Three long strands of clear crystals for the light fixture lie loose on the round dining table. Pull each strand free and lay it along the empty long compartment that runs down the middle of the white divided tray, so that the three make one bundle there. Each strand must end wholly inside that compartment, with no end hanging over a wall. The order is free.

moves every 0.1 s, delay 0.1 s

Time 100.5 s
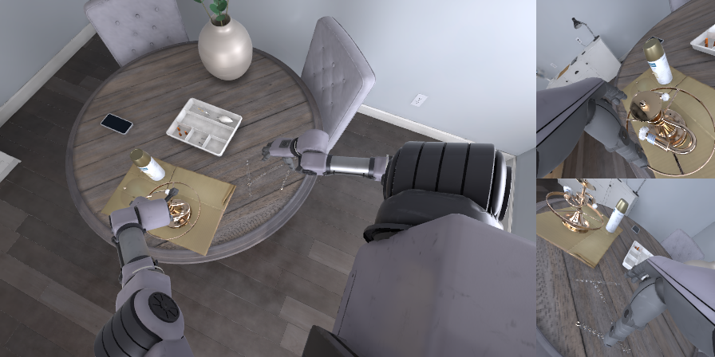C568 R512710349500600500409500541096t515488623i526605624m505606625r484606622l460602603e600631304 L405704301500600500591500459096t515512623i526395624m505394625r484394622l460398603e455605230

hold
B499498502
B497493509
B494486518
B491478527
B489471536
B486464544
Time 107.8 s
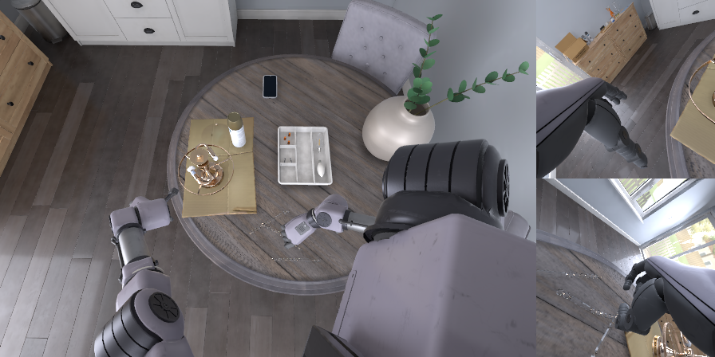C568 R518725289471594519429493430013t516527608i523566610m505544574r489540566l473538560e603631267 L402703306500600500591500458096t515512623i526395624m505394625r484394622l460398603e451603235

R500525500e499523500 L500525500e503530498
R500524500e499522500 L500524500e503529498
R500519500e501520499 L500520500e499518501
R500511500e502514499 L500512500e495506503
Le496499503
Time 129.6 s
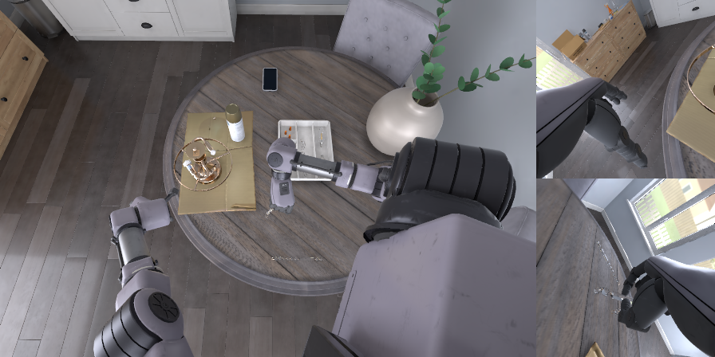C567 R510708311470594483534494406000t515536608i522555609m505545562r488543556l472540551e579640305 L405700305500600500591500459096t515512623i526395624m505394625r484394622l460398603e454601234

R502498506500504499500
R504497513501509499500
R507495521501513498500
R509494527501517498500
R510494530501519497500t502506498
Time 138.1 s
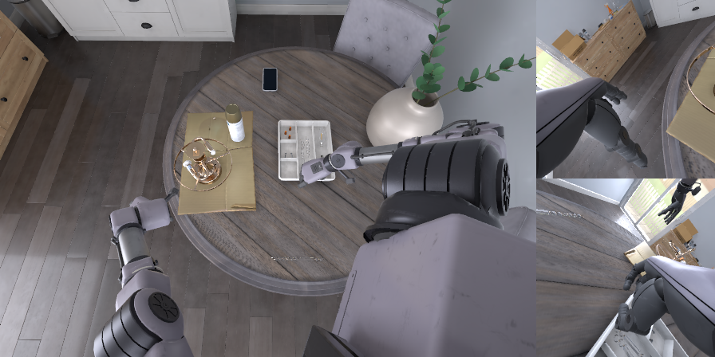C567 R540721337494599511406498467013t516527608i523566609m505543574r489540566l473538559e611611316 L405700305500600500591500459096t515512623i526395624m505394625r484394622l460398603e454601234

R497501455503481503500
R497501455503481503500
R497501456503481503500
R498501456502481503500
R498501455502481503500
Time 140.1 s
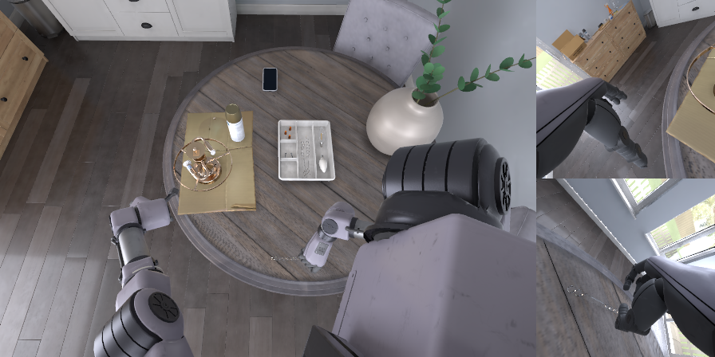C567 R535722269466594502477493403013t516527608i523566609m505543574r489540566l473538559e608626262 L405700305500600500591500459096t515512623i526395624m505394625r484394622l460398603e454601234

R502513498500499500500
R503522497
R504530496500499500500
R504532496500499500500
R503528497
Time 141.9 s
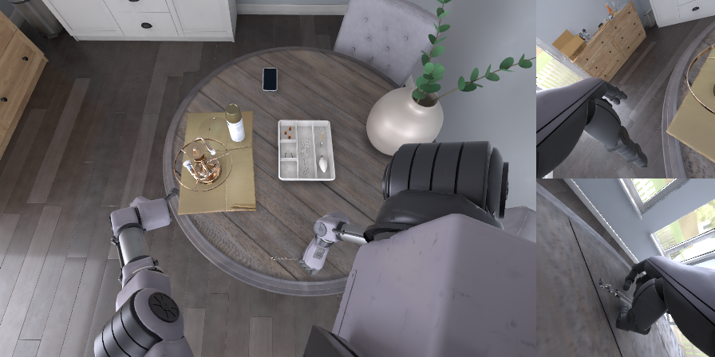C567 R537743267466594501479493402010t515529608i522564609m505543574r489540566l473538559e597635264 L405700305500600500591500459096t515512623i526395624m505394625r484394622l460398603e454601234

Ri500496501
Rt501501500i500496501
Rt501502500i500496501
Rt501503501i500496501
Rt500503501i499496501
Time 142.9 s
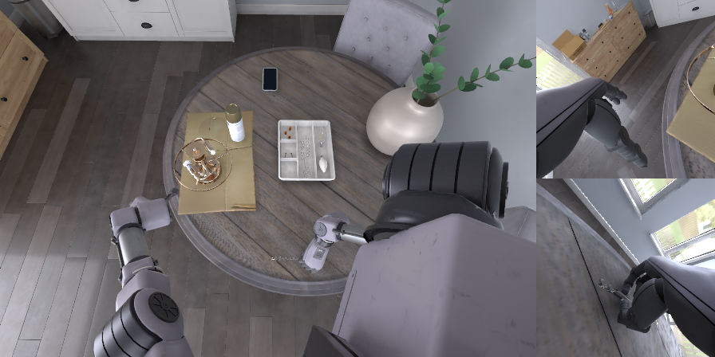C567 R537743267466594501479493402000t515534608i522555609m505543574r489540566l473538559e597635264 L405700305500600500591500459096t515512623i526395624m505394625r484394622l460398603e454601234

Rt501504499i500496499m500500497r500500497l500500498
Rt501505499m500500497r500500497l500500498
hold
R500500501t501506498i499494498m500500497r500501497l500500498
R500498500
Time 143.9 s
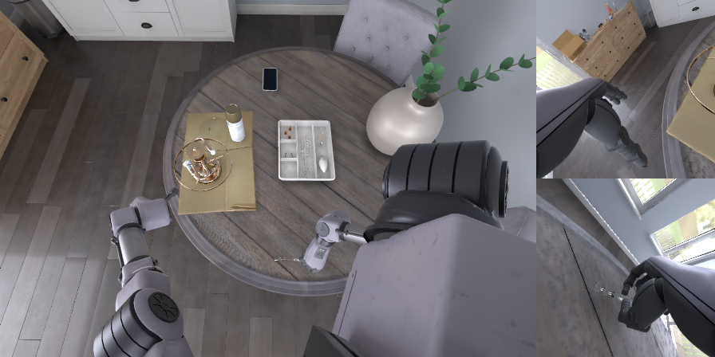C567 R537737267466594501480493402000t515536608i522555610m505543565r488542558l473539553e601632263 L405700305500600500591500459096t515512623i526395624m505394625r484394622l460398603e454601234

R500459500i499495497m500501500
R500459500t501505498i500494497m500501500l500501499
R500460500t501506497i499494496m500500499r500501499
R500466500i499493496
R500473500500500500500t502507497i500492495m500500499l500500499
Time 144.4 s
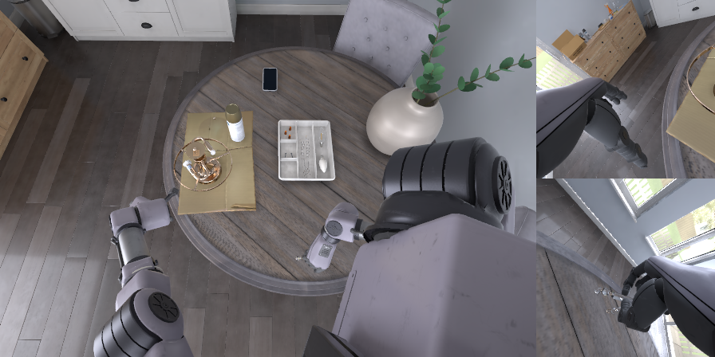C567 R537716267466594501479493402000t515536608i522555610m505545564r488542557l472540552e611622261 L405700305500600500591500459096t515512623i526395624m505394625r484394622l460398603e454601234

R499483500t502508497
R499492500
hold
R500500500t502506497
Rt501503498i499495497
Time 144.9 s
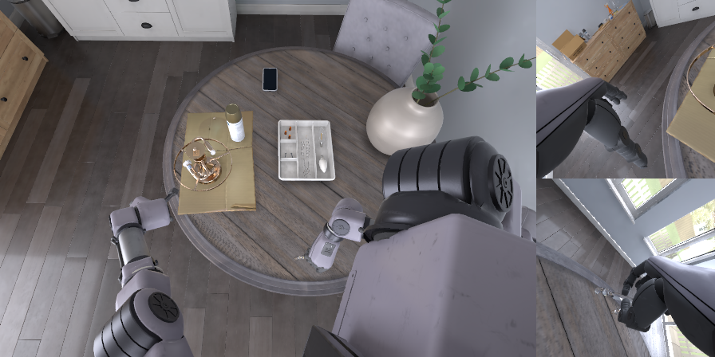C567 R537708267466594501479494402000t515536608i522555610m505545563r488543556l472540551e615619260 L405700305500600500591500459096t515512623i526395624m505394625r484394622l460398603e454601234

R499499506500502499500t501503499l500500501
R497498517500505497500t501503499i500496497m500500501r500499501
R494496530500509495500
R492494542499513494500m500500502l500500501
R491493549499516493500
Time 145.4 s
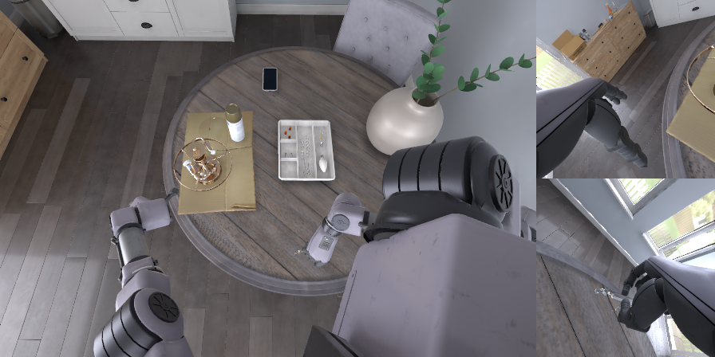C567 R536707274470595503473494404000t515535608i522555609m505545564r488542557l472540552e616619268 L405700305500600500591500459096t515512623i526395624m505394625r484394622l460398603e454601234

R490492554499517492500
R489492553498517492500
R490493553497517492500r500500501
R490493554497518492500
R490493553497517492500
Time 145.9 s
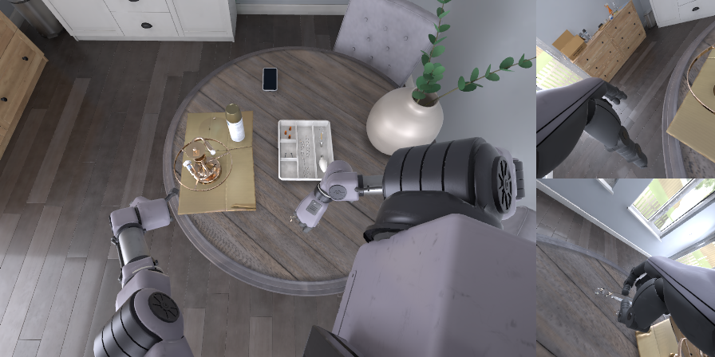C567 R532704300485599506445497416000t515535608i522555609m505545565r488542557l472540552e616614302 L405700305500600500591500459096t515512623i526395624m505394625r484394622l460398603e454601234

R491493553496517492500
R491493553496517493500
R494494552496517495500
R498496552497517497500
R504498553499517498500
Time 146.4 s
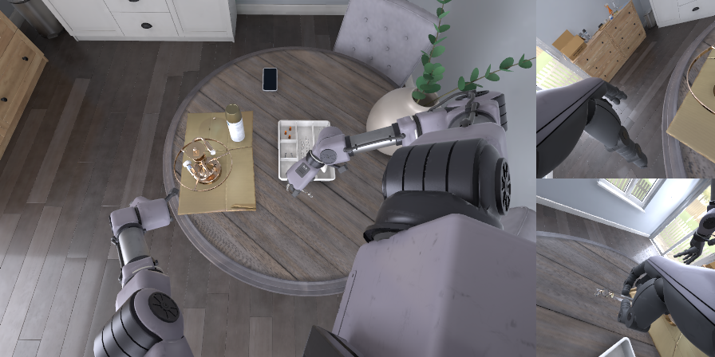C567 R528700327499600501422500437000t515535608i522555609m505545565r488542558l472540552e607600331 L405700305500600500591500459096t515512623i526395624m505394625r484394622l460398603e454601234

R508500551500516499500
R509501551500516500500
R509501552501517500500
R510500552501517500500
R511501551500517500500
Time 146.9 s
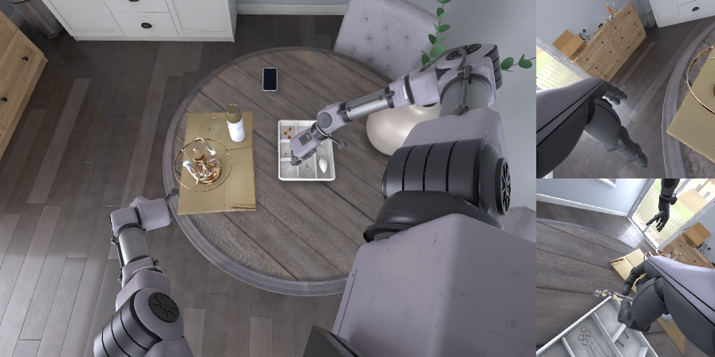C567 R532700355501600499407501463000t515535608i522555609m505545565r488542558l472540552e598588345 L405700305500600500591500459096t515512623i526395624m505394625r484394622l460398603e454601234

R510501551500517500500
R510501550501516500500
R510501551501517500500
R510500552501517500500
R510501552501517500500t501504498i500495497
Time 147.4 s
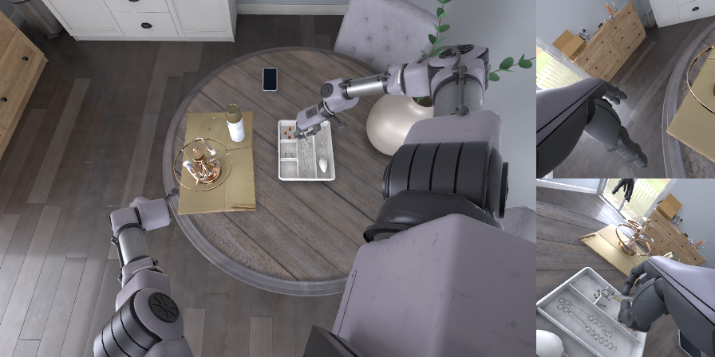C567 R537700381501600499400501492000t515535608i522555609m505545565r488542558l472540552e595591345 L405700305500600500591500459096t515512623i526395624m505394625r484394622l460398603e454601234

R510501550501516500500t501505498m500500499r500500499l500500499
R509505544501514500500t501506497i499494496m500500498
R507509534501511500500t501507497i499493496r500501498
R504515521501507500500
R502519510501504500500t502508497i499492495m500500499
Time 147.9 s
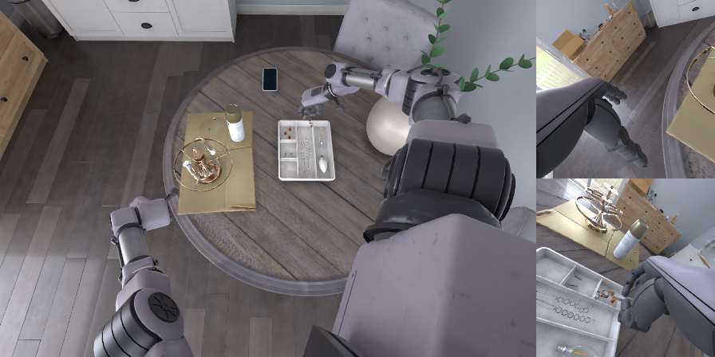C567 R542702405500600500402500519000t515535608i522555609m505545564r488542557l472540551e587604344 L405700305500600500591500459096t515512623i526395624m505394625r484394622l460398603e454601234

R501521501
R500520495500500499500t502505498i500494496
R500516489t501503499i500496498
R500512485m500500501r500500501
R500509481m500500502r500499501l500500501
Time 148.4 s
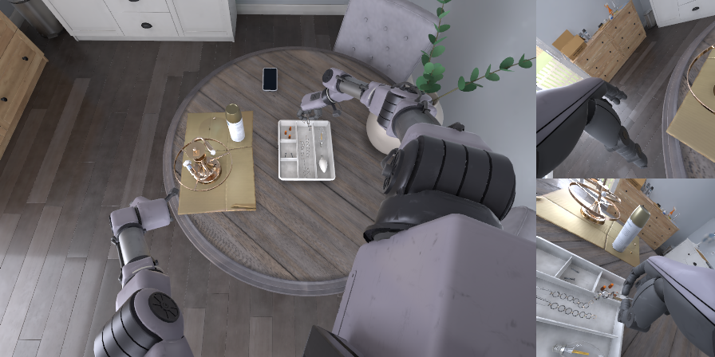C567 R542712405500600500402500522000t515535608i522555609m505545563r488543556l472540551e580613341 L405700305500600500591500459096t515512623i526395624m505394625r484394622l460398603e454601234

R499509478i500496497r500499502
R500510477
R500513477
R499516478
R499519478
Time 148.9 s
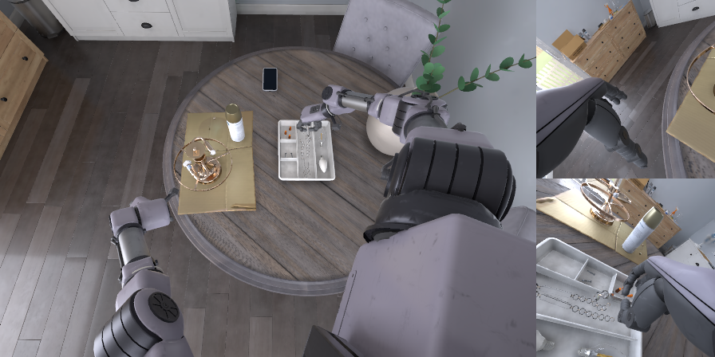C567 R542717395501600500402501522000t515535609i522554609m505545565r488542558l472540552e588614336 L405700305500600500591500459096t515512623i526395624m505394625r484394622l460398603e454601234

R500519479
R500520479
R500519480
R500518481
R500516483
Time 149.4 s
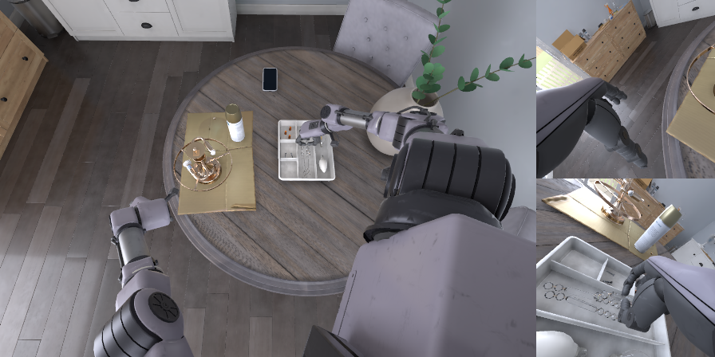C567 R542727383501600500402501522000t515535609i522554609m505545565r488542558l472540552e589620330 L405700305500600500591500459096t515512623i526395624m505394625r484394622l460398603e454601234

R500515484
R499513486
R500511489
R500507494
hold
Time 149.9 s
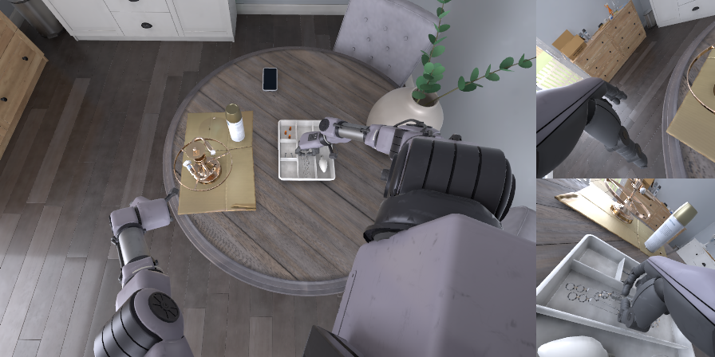C567 R542734376501600500402501522000t515535609i522554609m505545565r488542558l472540552e588625325 L405700305500600500591500459096t515512623i526395624m505394625r484394622l460398603e454601234

hold
hold
Rt501502499i500498499
Rt500501500i500499500
Rt500499500i500501500
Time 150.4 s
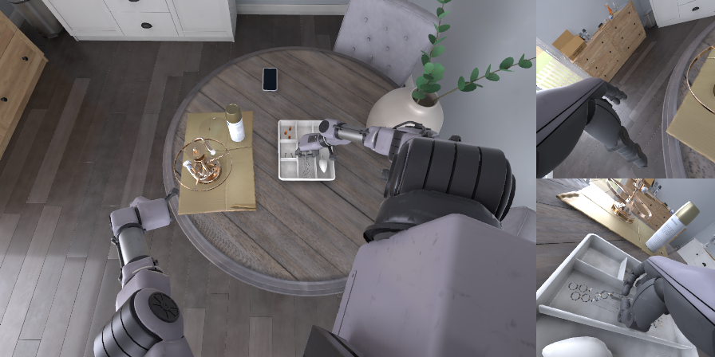C567 R542735375501600500402501522000t515535609i522555609m505545565r488542558l472540552e587625324 L405700305500600500591500459096t515512623i526395624m505394625r484394622l460398603e454601234

hold
Rt500498500i500502500
Rt500498500i500502500
Rt500495500i501506500m500500502r500500501l500499501
Rt500492500i501509500m500499505r500499504l500499504
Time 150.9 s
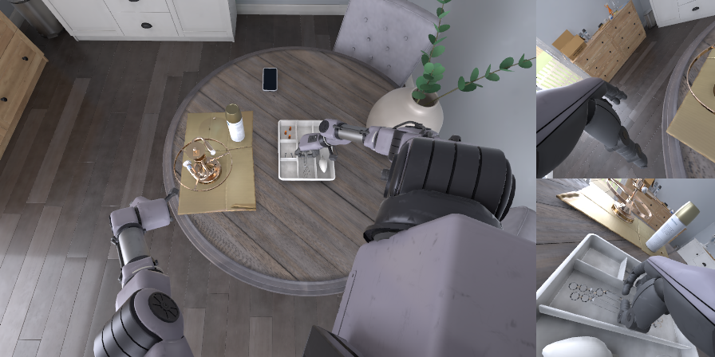C567 R542735375501600500402501522002t515533609i522556610m505545565r488542558l472540552e587625324 L405700305500600500591500459096t515512623i526395624m505394625r484394622l460398603e454601234

Rt500494500i501508500m500499507r500499505l500498505
Rt500497500m500499506r500499505
Rm500500504r500499504l500499503
Rm500500503r500499503l500500502
R500499500l500500502
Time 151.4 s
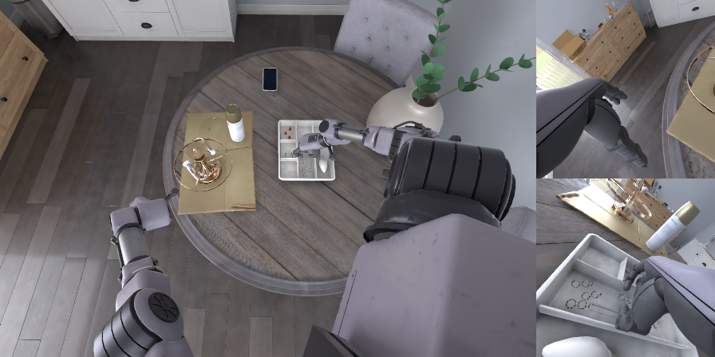C567 R542735375501600500402501522013t515527609i523566609m505544572r489541564l473538558e587625324 L405700305500600500591500459096t515512623i526395624m505394625r484394622l460398603e454601234

R500498500r500500501
R500494500
R500488500
R500481501
R500473503
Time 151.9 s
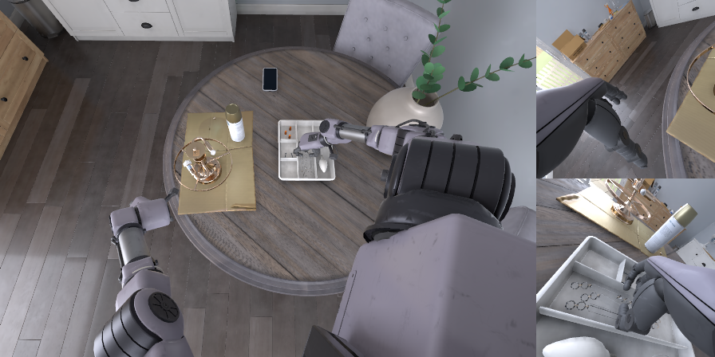C567 R542732375501600500402501522013t515527609i523566609m505544574r489540566l473538559e590623325 L405700305500600500591500459096t515512623i526395624m505394625r484394622l460398603e454601234

R500467507
R500463513
R500463518
R499464522
R499470521
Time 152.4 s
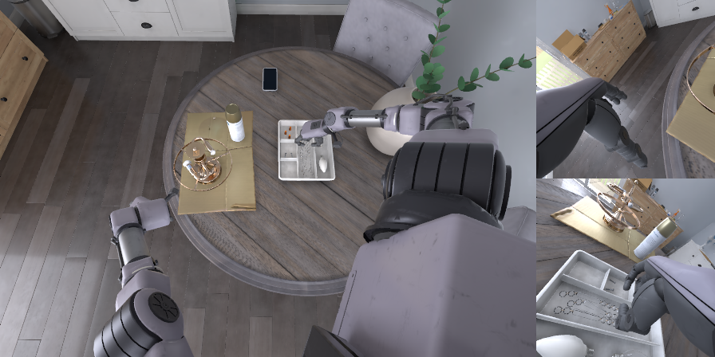C567 R542716380501600500402501522013t515527609i523566609m505544574r489540566l473538559e599608333 L405700305500600500591500459096t515512623i526395624m505394625r484394622l460398603e454601234

R499476518
R500485511
R500493505
hold
hold
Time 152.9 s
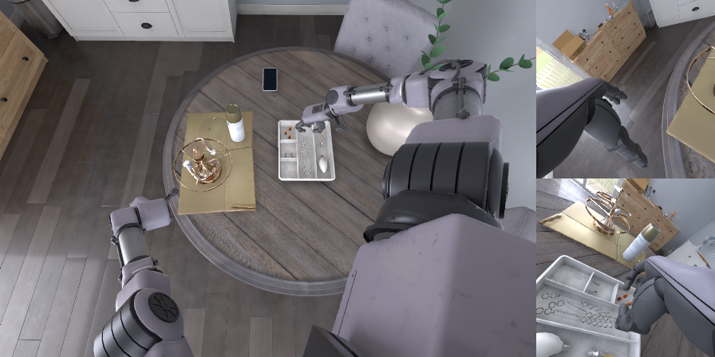C567 R542705388501600500402501522013t515527609i523566609m505544574r489540566l473538559e597595342 L405700305500600500591500459096t515512623i526395624m505394625r484394622l460398603e454601234

hold
hold
hold
hold
hold
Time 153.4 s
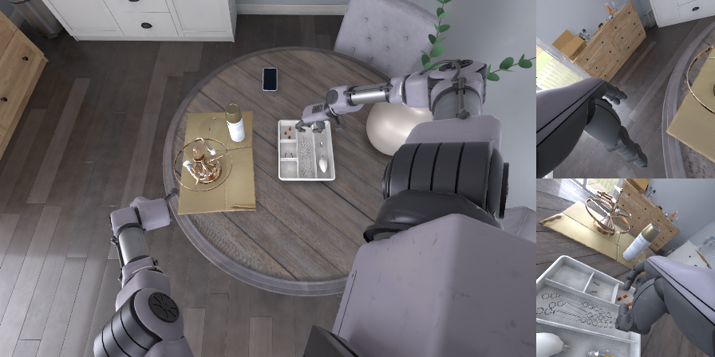C567 R542705388501600500402501522013t515527609i523566609m505544574r489540566l473538559e597596342 L405700305500600500591500459096t515512623i526395624m505394625r484394622l460398603e454601234

hold
hold
hold
hold
hold
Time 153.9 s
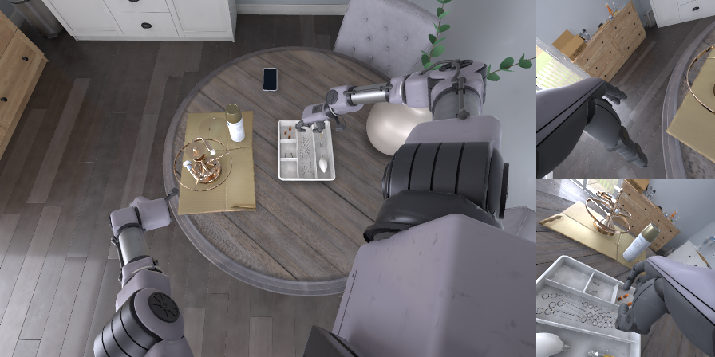C567 R542705388501600500402501522013t515527609i523566609m505544574r489540566l473538559e597596342 L405700305500600500591500459096t515512623i526395624m505394625r484394622l460398603e454601234

done
